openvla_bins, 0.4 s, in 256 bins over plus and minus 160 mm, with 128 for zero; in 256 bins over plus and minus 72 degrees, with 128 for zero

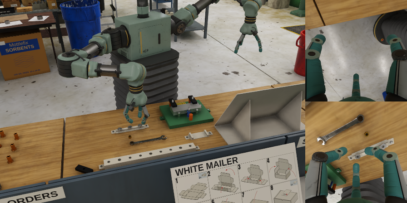R -67 80 1225, 3 85 52, -75 -33 57, 47, tips 0 -32 147, 27 16 147, -27 16 147. L 543 -312 1553, 3 86 52, -83 31 -46, 142, tips 0 82 147, 71 -41 147, -71 -41 147. Base. Camera 788, -3 -86 -52

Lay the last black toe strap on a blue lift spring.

92 153 97 129 152 142 85 128 128 128 128 128 128 128 128 128 128 128 128 128 128 128 255 128 128 128 128 128 128 128 128 128 128 128 128
